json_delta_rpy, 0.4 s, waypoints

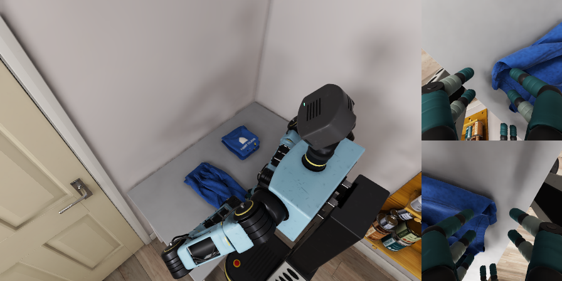R 201 -25 44, 4 17 -98, -97 -23 -8, 49, tips 18 -33 131, 19 33 131, -19 33 131, -19 -33 131. L 206 109 42, 1 -15 -99, 85 -53 9, 50, tips 18 33 131, 19 -33 131, -19 -33 131, -19 33 131. Base. Camera -25 480 1146, 48 -44 -76, -69 -72 -2

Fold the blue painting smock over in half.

{"right": {"position": {"x": 3.0, "y": 0.8, "z": -22.0}, "rotation": {"roll": 0.0, "pitch": -0.2, "yaw": -1.3}, "thumb": {"thumb_x": 0.0, "thumb_y": -0.2, "thumb_z": 0.4}, "index": {"index_x": 0.0, "index_y": 0.1, "index_z": -0.4}, "middle": {"middle_x": 0.0, "middle_y": 0.2, "middle_z": -0.4}, "ring": {"ring_x": 0.0, "ring_y": -0.2, "ring_z": -0.4}}, "left": {"position": {"x": -3.6, "y": -2.6, "z": -22.0}, "rotation": {"roll": 2.4, "pitch": -1.5, "yaw": -1.1}, "grip": 0.45, "thumb": {"thumb_x": 0.0, "thumb_y": -0.5, "thumb_z": 0.0}, "index": {"index_x": 0.0, "index_y": 0.3, "index_z": 0.0}, "middle": {"middle_x": 0.0, "middle_y": -0.4, "middle_z": 0.0}, "ring": {"ring_x": 0.0, "ring_y": 0.4, "ring_z": 0.0}}, "base": {"forward": -0.2, "left": 0.0, "turn_left": 0.0}}
